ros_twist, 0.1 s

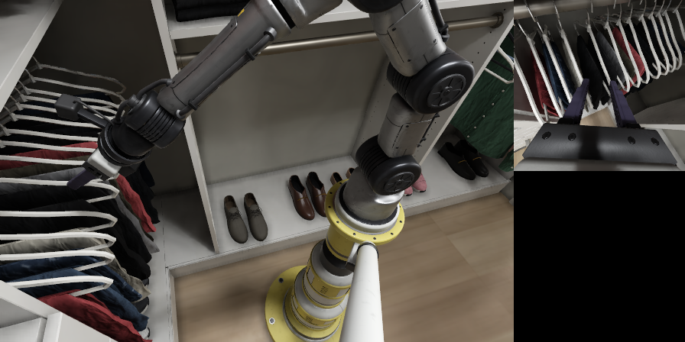R 469 302 1032, 74 23 -63, 29 -96 0, 39. Camera 39 432 1404, 33 -58 -75, -87 -49 0

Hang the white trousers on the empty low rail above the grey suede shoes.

twist: {linear: {x: 0.073, y: 0.141, z: -0.015}, angular: {x: 0.07, y: -0.16, z: 0.66}}
gripper: {position: 0.034}
